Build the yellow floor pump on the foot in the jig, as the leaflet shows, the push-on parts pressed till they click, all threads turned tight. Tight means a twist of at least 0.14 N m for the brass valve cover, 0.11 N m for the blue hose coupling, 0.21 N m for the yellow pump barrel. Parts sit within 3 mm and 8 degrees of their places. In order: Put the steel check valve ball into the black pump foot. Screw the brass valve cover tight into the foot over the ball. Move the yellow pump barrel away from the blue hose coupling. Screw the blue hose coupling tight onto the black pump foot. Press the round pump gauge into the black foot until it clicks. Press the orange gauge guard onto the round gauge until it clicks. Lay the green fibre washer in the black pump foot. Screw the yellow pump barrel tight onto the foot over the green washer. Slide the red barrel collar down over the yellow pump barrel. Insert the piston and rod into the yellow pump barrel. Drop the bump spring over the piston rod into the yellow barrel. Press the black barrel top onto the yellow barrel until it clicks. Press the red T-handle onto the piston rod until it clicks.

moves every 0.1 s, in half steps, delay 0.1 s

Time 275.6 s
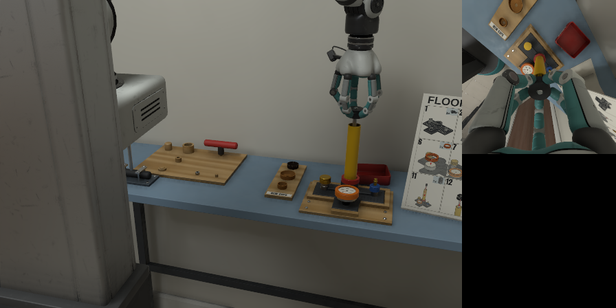C522 R573590531500600500590500457034t500478646i523493646m515521646r485521646l477493646e499477482

R496508498
R496510498
R496510498
R499508497
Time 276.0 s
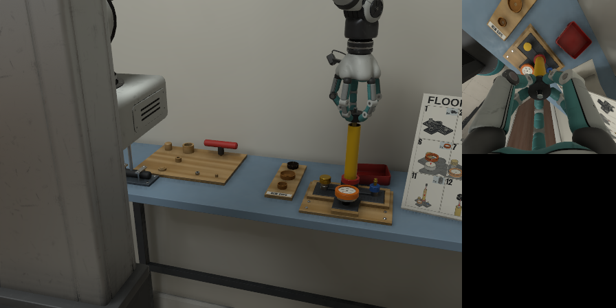C522 R573592531500600500590500457034t500478646i523493646m515521646r485521646l477493646e499478482

R499508497
R498510499
R496510498
R496508498
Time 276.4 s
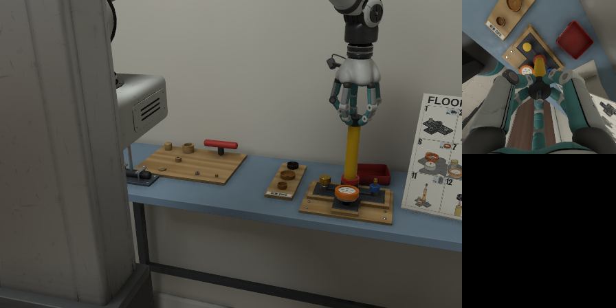C522 R573595531500600500590500457034t500478646i523493646m515521646r485521646l477493646e500480482

R498508499
R498510499
R498510499
R497508496
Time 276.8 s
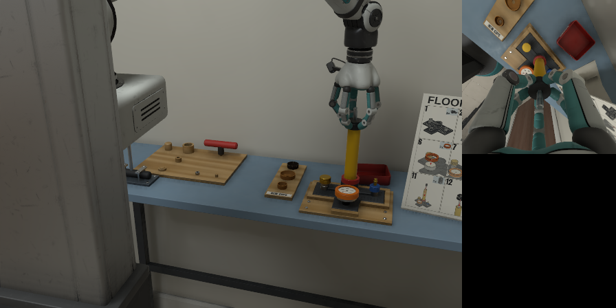C522 R573597531500600500590500457034t500478646i523493646m515521646r485521646l477493646e500481483

R497508496
R496508498
R498498499
Rr515476484l525512484
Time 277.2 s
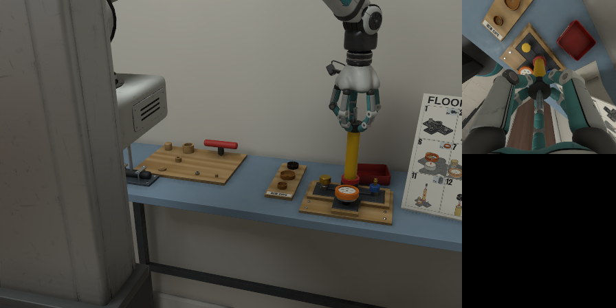C522 R573598531500600500590500457034t500478646i523493646m515521646r485521646l477493646e501482483

hold
hold
R496498498
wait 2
R497502496
R497508496
R496514498
R496518498
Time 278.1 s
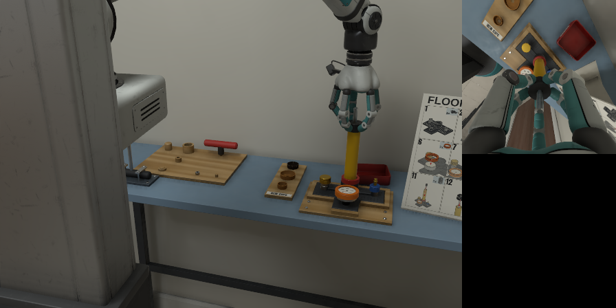C522 R573599531500600500590500457034t500478646i523493646m515521646r485521646l477493646e501482483

R496520498
R497524496t500520489i476507485m484477484r516477484l526507484
hold
hold
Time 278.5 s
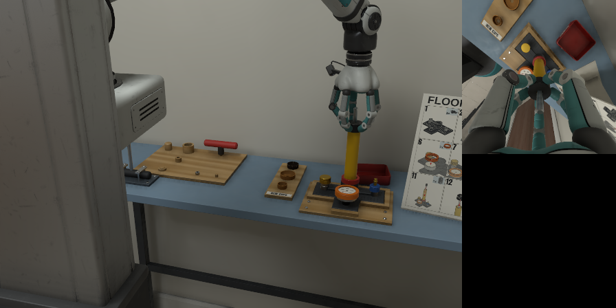C522 R573599531501600500590499457033t500478646i523493646m515521646r485521646l477493646e501483483

R496516498
R496510498
R496504498
R496500498
R496498498
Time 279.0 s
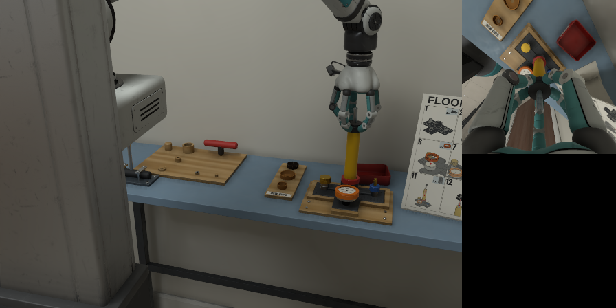C522 R573599531500600500590500457033t500478646i523492645m515521646r485521646l477493646e501482483

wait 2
Rt500516492i482506490m487482489r513482489l520506489
Rt500503500i498501500m493490496r507490496l503501500
Rt500474507i537488508m510514506r490513506l463488507
Rt500448505i572477496m528539505r471539505l434478499
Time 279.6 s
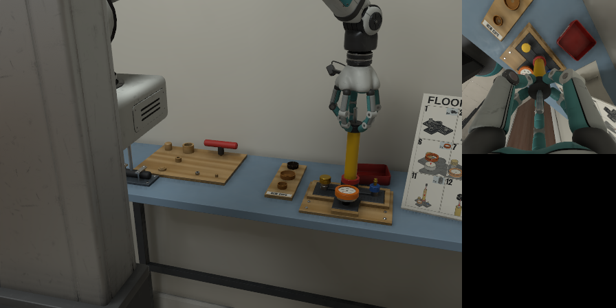C522 R573599531500600500590500457034t500477647i524492646m515521647r485521646l477493647e501482483

Rt500443499i575476486m536550499r465548500l420474482
Ri549484482l449483481
R499496497t500480494m515519494r485520494l475492486
Ri512496491l488496491
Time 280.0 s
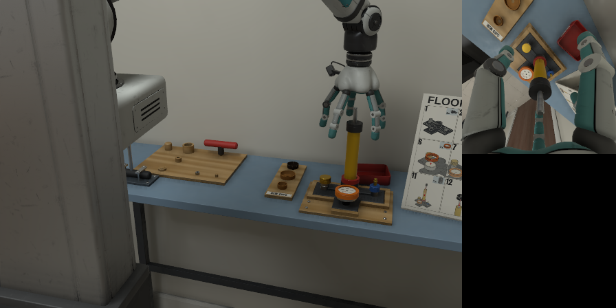C522 R573599531500600500590500457145t500419650i598468640m547566650r454564650l401468640e501482483

Rt500495498i510497492l492497493
Rt500497499r499501499
R498494499t500507500m499499500r501498500
R496484500t500511500m496496500r503495500
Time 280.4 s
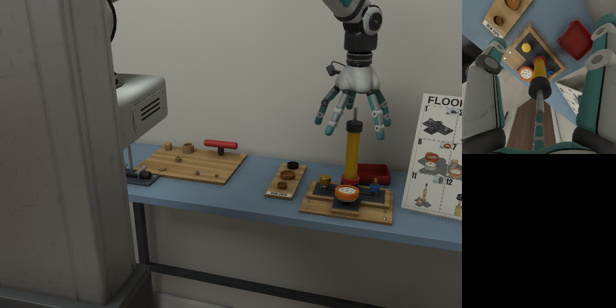C522 R573599531500600500590500457158t500410647i612464630m553572647r447573647l391464632e501482483

R490472502t500512500m495493500r505493500
R474460507t500509499m494492499r506492499
R453456516t500506500m494492499r506492499
R424470528t500505500m494492499r506492499
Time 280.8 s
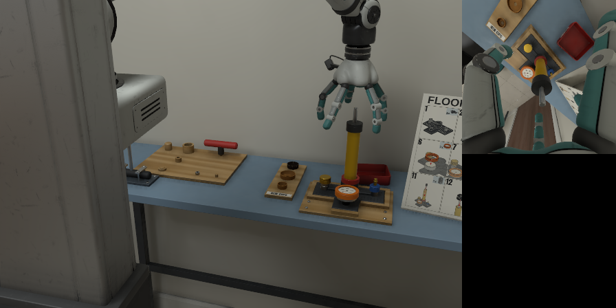C522 R571594532500600500590500457142t500424647i613463629m547565647r453565647l391464632e499478483

R405492536t500504500m494492500r506492500
R391512540t500505500m494492500r506492500
R389526544502494501500t500506500m494491500r506491500
R389534548502480501500t500507500m493491500r507491500
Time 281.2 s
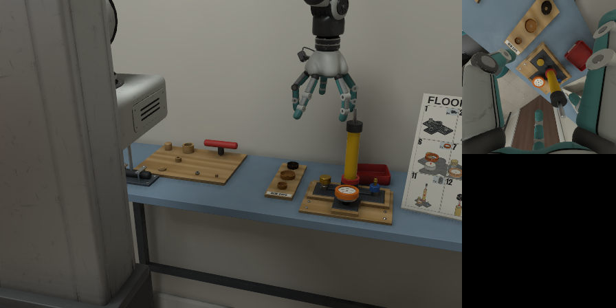C522 R552592540500600500590500457121t500430647i613463629m540555647r460555647l391464632e489469486

R392536552500464500500t500508500m493491500r507491500
R396536557500446500500t500508500m493491500r507491500
R402536564499430502500t500508500m493491500r507490500
R408538569499420502500t500507500m493490500r507490500
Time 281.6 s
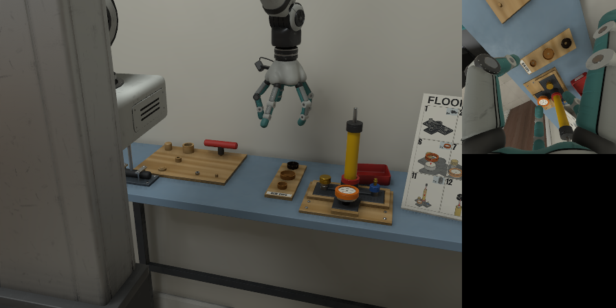C522 R529600552501600500598499481097t500439647i613463629m532544647r468544647l391464632e480469493

R413538577502416501500t500508500m493490500r507490500
R418538584502414501500t500509500m493490500r507491500
R424538589502412501500t500510500m493491500r507491500
R430538592502414501500t500511500m496494500r504494500
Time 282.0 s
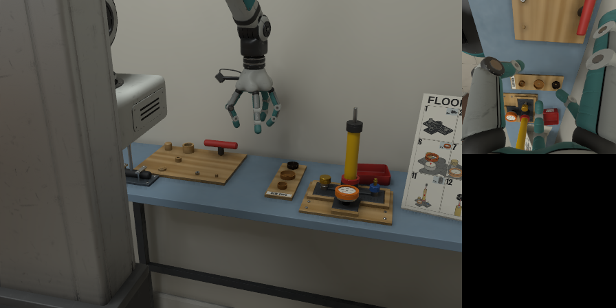C522 R510608569500600500591500542071t500450647i613463629m523532647r477532647l391464632e473476504

R433538594502420501500t500511500m497496500r503496500
R436540593500430500500t500511500m498497500r502497500
R441544589500442500500t500505500m500499500r500499500
R451546574502460501500t500503499i499500501m497496499r503496499l497500497
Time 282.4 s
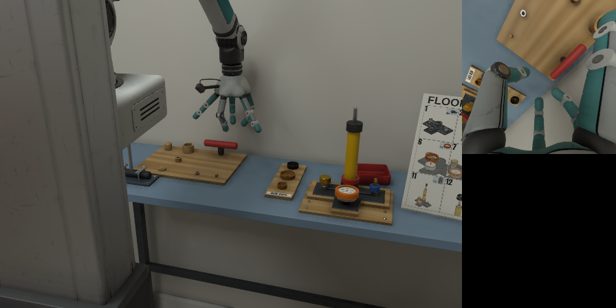C522 R496617590500600499551501586051t500463647i613463629m519526647r481526647l391464632e466491516

R463542553502478501500t500502500i500500499m499499500r501499500l496499497
R480532530502490501500t500501500
R492522512t500504499i499500500m498498499r501498499l498499498
R498510504t500502500i502499498m500501500r499500500l498499498
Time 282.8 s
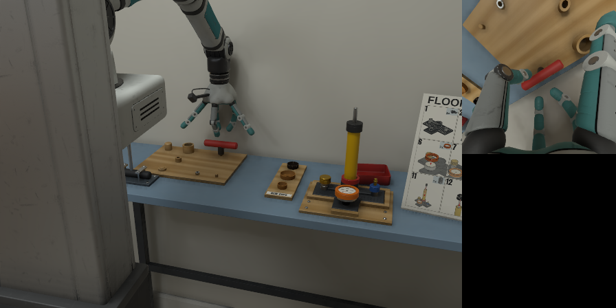C522 R488626602500600499532501595046t500467647i611464631m517524647r483524646l389464631e462506522

Rt500501500m499499500r501499500l499500499
Rt500503499i503499498m498497499r502497499l502501501
Rt500501500i503499497m501500500r500501500l500500499
Rl499500499
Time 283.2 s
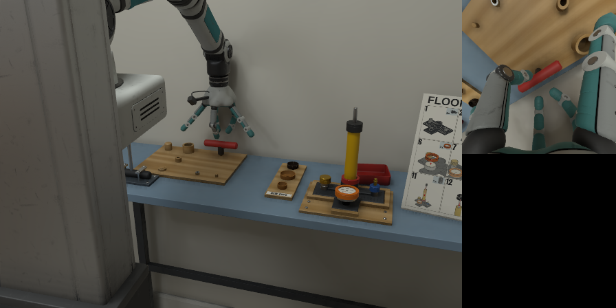C522 R487628603500600499532501595042t500469646i611464631m516523646r483523646l388464630e462508522

hold
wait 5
R504498497
hold
hold
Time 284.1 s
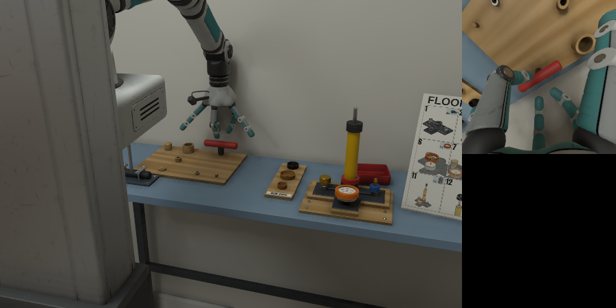C522 R487628603500600500532500595044t500470646i613463629m517524646r483524646l387464629e462508522

hold
R502506496
R502516496
R501528498
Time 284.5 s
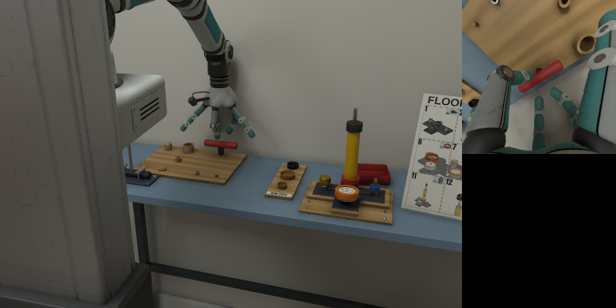C522 R488629603500600499532501595044t500470646i613463629m518524646r483524646l387464629e462509522

R500534500
R499532497
R499522497
hold
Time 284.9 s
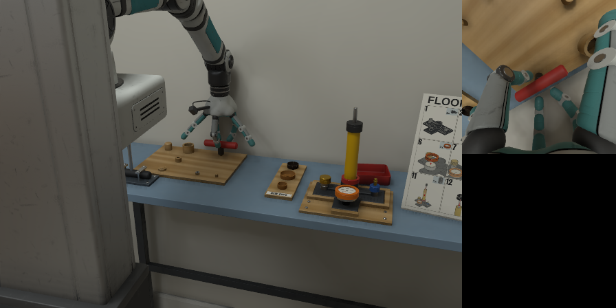C522 R488636603500600499532501595044t500470646i613463629m518524646r483524646l387464629e462515523

hold
hold
hold
R501498498500502500500t500503500m498498500r501498500
Rt500504500m497497500r502497500
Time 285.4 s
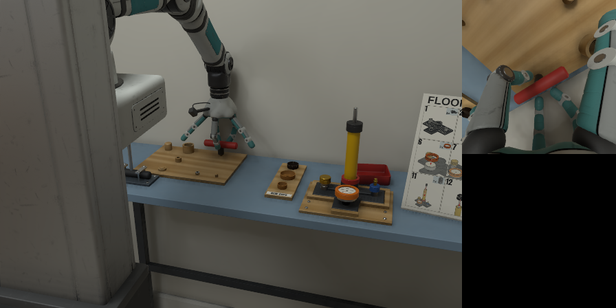C522 R488637603500600500533500595043t500470646i613463629m517524646r483524646l387464629e462516523

R502498496500502500500t500504500m497497500r502497500
Rt500504500m497496500r502497500
R501498498502502501500t500504500m498496500r502497500
Rt500504500m497496500r502497500
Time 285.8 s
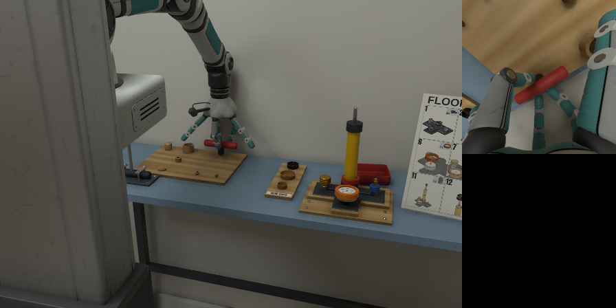C522 R488637603500600500534501594034t500475646i613463629m514520646r485521646l387464629e462516523

R501498498500502500500t500504500m497496500r502496500
Rt500504500m497496500r502496500
R500498496500502500500t500504500m497496500r503496500
R500498496500504500500t500504500m497496500r503497500
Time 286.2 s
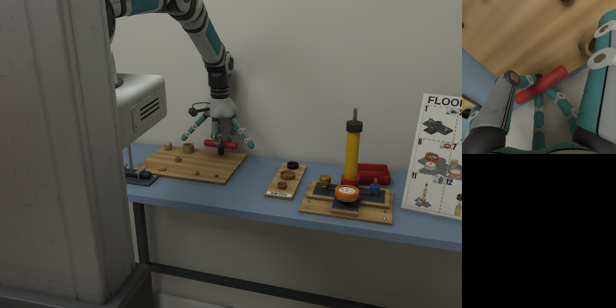C522 R488637603500600500535500594024t500480646i613463629m511515647r487517646l387464629e462516523

Rt500501500m499499500r501500500
R501496498500502500500t500513493i497501502m493490493r507491494l503501503
R501486498t500525482i494502505m486480484r513481485l505501504
R501468498t500533474i494502505m482474477r517475479l506502505
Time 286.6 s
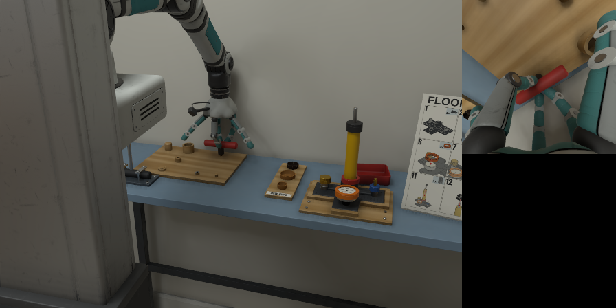C522 R488636603500600500537501593019t500482646i611464631m509514646r490515646l389464630e462516523

R501440498i494502505r515476481l506502505
R505416496t500531476i494502505m485474478l506502505
R521404482i494502504l506502505
R542404463i494502504r514476481l506502504
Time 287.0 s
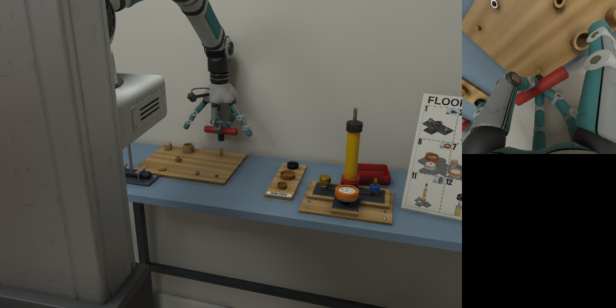C522 R488623603500600500537500593017t500484645i604466637m507514646r491514645l396466636e462506522

R564412445500500500500i494502504m486473479l506502504
R582424432500498500500i494502504l507502504
R593436424i493502504r513476482l507502504
R596444419i493502504m487473479l507502504
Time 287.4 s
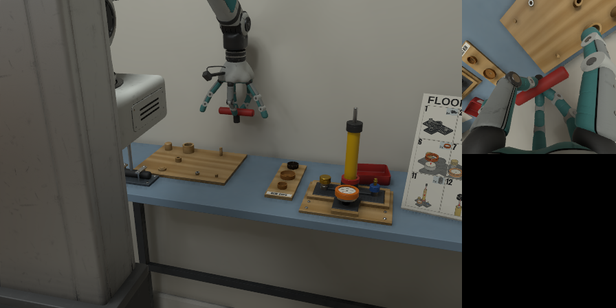C522 R503605590500600501536499593017t500484645i596468641m508514646r491514645l404469641e467487514

R596448419i494502503l506502503
R596448419498498499500
R596450419
R596450419500498500500m487472478r512475481
